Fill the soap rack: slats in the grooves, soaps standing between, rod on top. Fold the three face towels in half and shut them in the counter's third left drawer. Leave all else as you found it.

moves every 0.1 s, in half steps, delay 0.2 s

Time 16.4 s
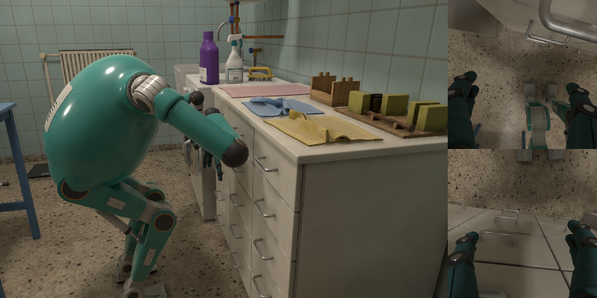C519 R488635570499600499459500591126t500425646i512574647m488574647e509590500 L468631648501600500541500409126t500575645i512426647m488426647e411592694

hold
E499490
E495466
E489432
E484400
E481378
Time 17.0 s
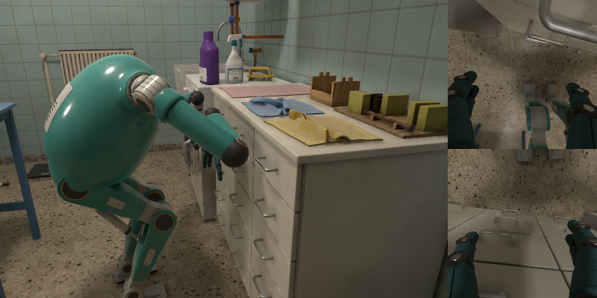C519 R488635570500600499459500591126t500425646i512574647m488574647e509590500 L468631648501600500541500409126t500575645i512426647m488426647e411592694

E480370
E482380
E485405
E491442
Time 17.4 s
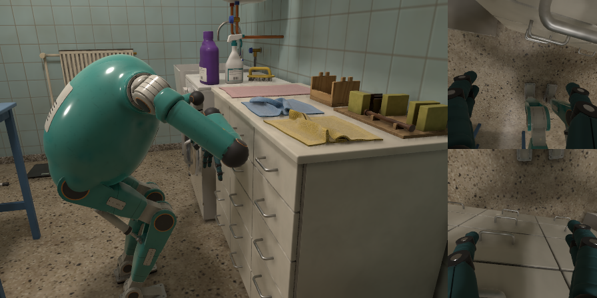C519 R488635570500600499459500591126t500425646i512574647m488574647e509590500 L468631648501600500541500409126t500575645i512426647m488426647e411592694

hold
hold
hold
hold
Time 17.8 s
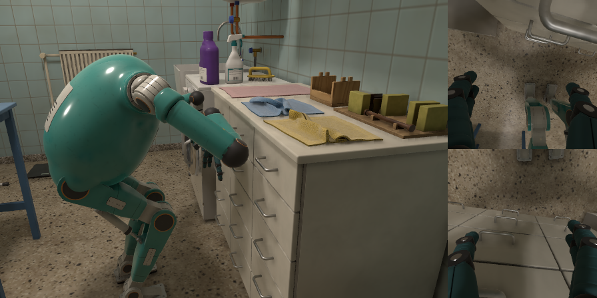C519 R488635570499600499459500591126t500425646i512574647m488574647e509590500 L468631648501600500541500409126t500575645i512426647m488426647e411592694

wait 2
E498500
E482502
E452506
E419511
E393515
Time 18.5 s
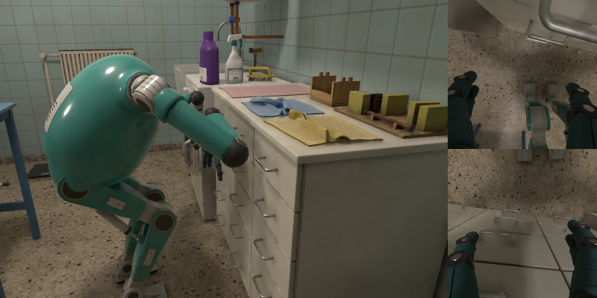C519 R488635570499600499459500591126t500425646i512574647m488574647e509590500 L468631648501600500541500409126t500575645i512426647m488426647e411592694

E383517
E391516
E417512
hold
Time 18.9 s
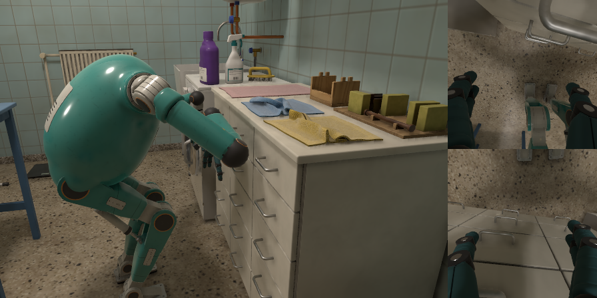C519 R488635570499600499459500591126t500425646i512574647m488574647e509590500 L468631648501600500541500409126t500575645i512426647m488426647e411592694

hold
hold
hold
hold
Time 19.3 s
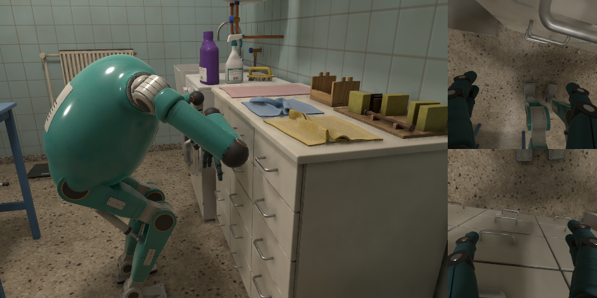C519 R488635570499600499459500591126t500425646i512574647m488574647e509590500 L468631648501600500541500409126t500575645i512426647m488426647e411592694

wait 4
R500502500e498496498 L500502500e498496498
Re495492497 Le495492497
Re493488495 Le493488497
Re491486495 Le491486495
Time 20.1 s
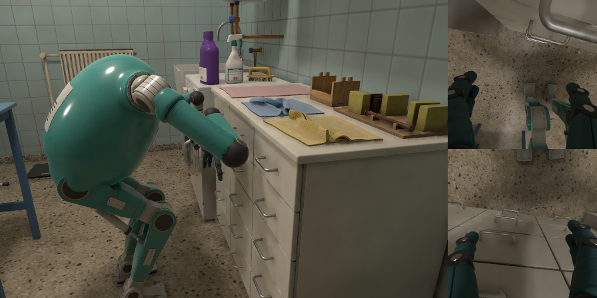C519 R488635570500600499459500591126t500425646i512574647m488574647e509589500 L468632648501600500541500409126t500575645i512426647m488426647e411592694

Re491484495 Le491484495
Re491482495 Le491482495
Re489480494 Le491480493
Re489478494 Le489478494
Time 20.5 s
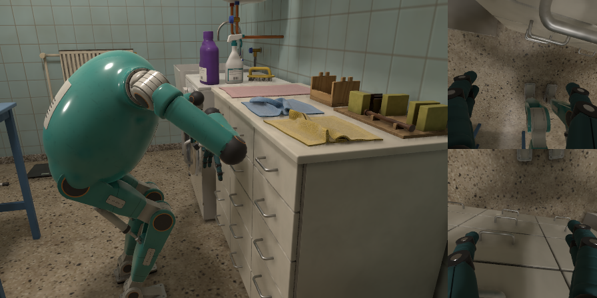C519 R488635570500600499459500591126t500425646i512574647m488574647e507585499 L468632648501600500541500409126t500575645i512426647m488426647e409588693

R500502500e489476494 L498502500e489476492
Re487474494 Le489474492
Re487472494 Le488472490
Re485470496 L500502498e490472489
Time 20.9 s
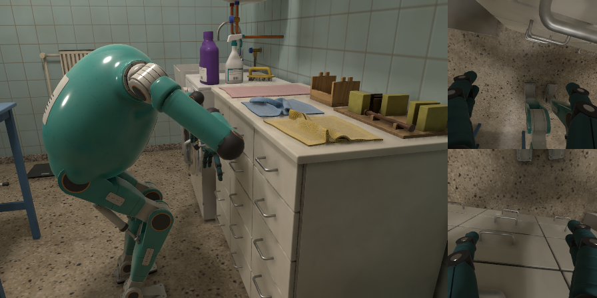C519 R488635570499600499459500591126t500425646i512574647m488574647e505582498 L468632648501600500541500409126t500575645i512426647m488426647e407584692

Re485470496 Le490470489
R500502500e486470498 Le490470489
Re486470498 Le490470489
Re486470498 Le490470487
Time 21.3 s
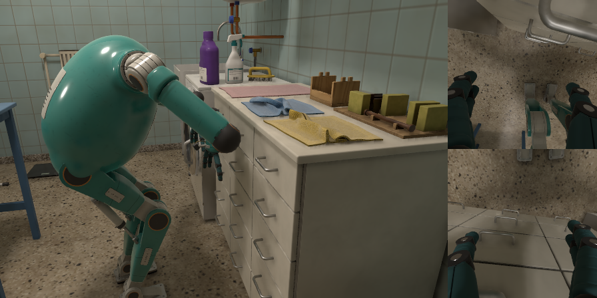C519 R488635570499600499459500591126t500425646i512574647m488574647e502574497 L468632648501600500541500409126t500575645i512426647m488426647e405577689

Re484468501 Le492468487
Re484466501 Le491466485
Re482466501 L498502500e493466485
Re482466503 Le493466483
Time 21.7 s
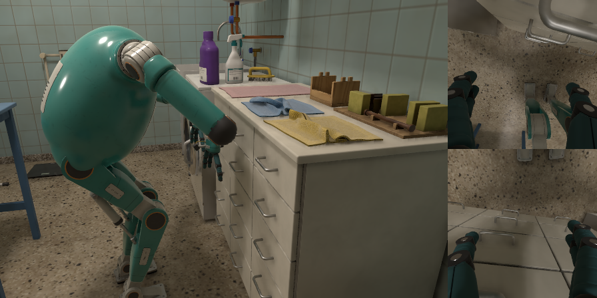C519 R488636570499600499460500591126t500425646i512574647m488574647e498567498 L468632648501600500541500409126t500575645i512426647m488426647e403570686

Re483464505 Le495464483
R500500498e481462505 L500500498e495464481
Re479462507 Le496462478
Re477460510 Le496462476
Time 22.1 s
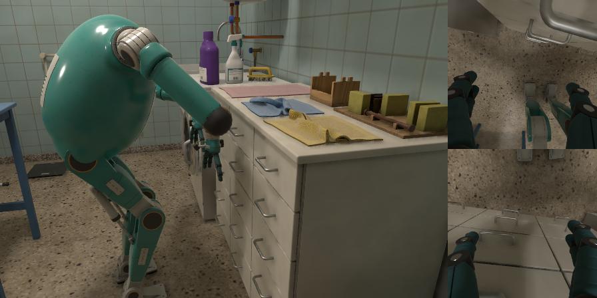C519 R488636570499600499460500591126t500425646i512574647m488574647e496561498 L468632648501600500541500409126t500575645i512426647m488426647e402564684

Re476460512 Le498460474
Re474460512 Le497460472
R500498500e472460515 Le499460470
R500498500500498500500e474466514 L498500498e499464472
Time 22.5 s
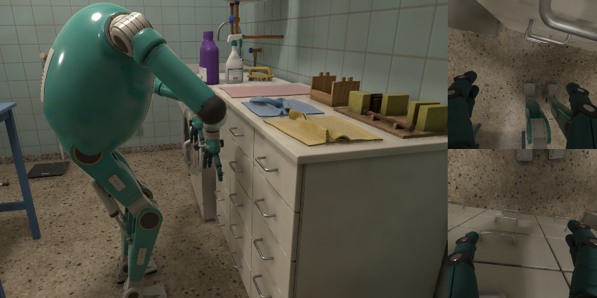C519 R488636570499600499460500591126t500425646i512574647m488574647e491553500 L468632648501600500541500409126t500575645i512426647m488426647e401556679

Re476472512 L500498500e500470476
Re481480509 Le501478480
Re485482509 Le501482484
R500498500e487486506 L500496500e500486486
